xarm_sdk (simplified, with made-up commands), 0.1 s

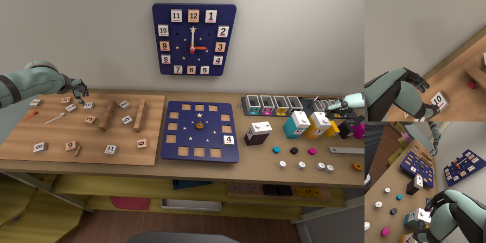R 467 -412 154, 0 0 -100, 41 91 0, 13, tips 14 22 91, 15 57 91, 5 37 62. L 616 414 60, 0 0 -100, -98 -20 0, 38, tips 12 -14 105, 18 -64 106, 3 -65 105. Base. Head 3 44. Camera 151 4 539, 61 4 -79, 5 -100 -1
right.set_servo_cartesian([466.9, -412.5, 153.6, 179.9, 0.2, 156.1])
right.set_gripper_position(132)
right.move_thumb(14.4, 21.7, 90.8)
right.move_index(14.8, 56.8, 91.4)
right.move_middle(5.2, 36.8, 62.3)
left.set_servo_cartesian([616.1, 414.5, 60.5, 179.9, -0.2, -78.3])
left.set_gripper_position(399)
left.move_thumb(12.5, -14.1, 104.6)
left.move_index(17.5, -64.4, 105.8)
left.move_middle(3.4, -64.6, 105.4)
base.move(0.0, 0.0, 0.0)
head.move(2.8, 43.9)

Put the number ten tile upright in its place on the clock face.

right.set_gripper_position(134)
right.move_thumb(14.6, 21.2, 90.6)
right.move_index(14.8, 56.6, 91.9)
right.move_middle(5.2, 36.8, 62.4)
left.set_servo_cartesian([616.1, 415.7, 44.0, 179.9, -0.2, -78.2])
left.set_gripper_position(403)
left.move_thumb(12.6, -14.0, 104.6)
left.move_index(17.6, -64.2, 105.8)
left.move_middle(3.4, -63.8, 105.4)
base.move(0.0, 0.1, 0.0)
head.move(2.9, 43.9)
